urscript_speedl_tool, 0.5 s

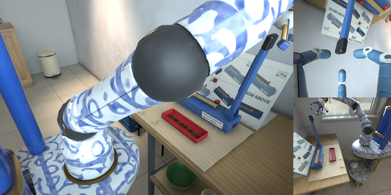R 366 146 580, 32 63 71, -70 -35 62, 54, tips 0 -35 136, 31 18 136, -30 18 136. Base. Camera 1355, 0 54 84, 100 1 0

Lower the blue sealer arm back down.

speedl(in_tool([-0.001, 0.002, 0.041, 0.00, 0.00, 0.00]), a=5)
rq_move(158)
set_thumb([0.000, 0.000, 0.000])
set_index([0.000, 0.000, 0.000])
set_middle([0.000, 0.000, 0.000])
set_base([0.000, 0.000, 0.000])
